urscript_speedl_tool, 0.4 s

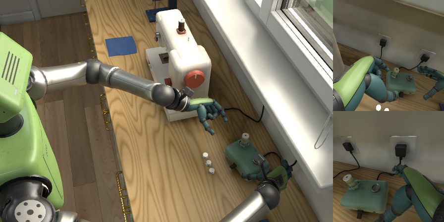R 328 1064 675, -24 72 65, 94 0 35, 96, tips 16 -27 115, 21 123 113, 4 121 116, -12 120 113, -27 113 96. L 177 973 796, 57 65 -51, -66 -1 -75, 40, tips 15 -9 124, 15 -84 126, 6 -44 74, -10 -40 66, -21 -39 60. Camera 1144, 0 75 66, 100 0 0

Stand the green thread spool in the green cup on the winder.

speedl(in_tool([-0.007, -0.065, -0.151, 0.00, 0.00, 0.00]), a=5) # right
rq_move(0) # right
set_thumb([0.000, 0.000, 0.000]) # right
set_index([0.000, -0.002, 0.006]) # right
set_middle([0.000, 0.000, 0.000]) # right
set_ring([0.000, 0.000, 0.000]) # right
set_little([-0.002, 0.006, -0.006]) # right
speedl(in_tool([0.002, -0.001, -0.002, 0.00, 0.00, 0.00]), a=5) # left
rq_move(149) # left
set_thumb([0.000, 0.000, 0.000]) # left
set_index([0.000, 0.000, 0.000]) # left
set_middle([0.000, 0.000, 0.000]) # left
set_ring([0.000, 0.000, 0.000]) # left
set_little([0.000, 0.000, 0.000]) # left
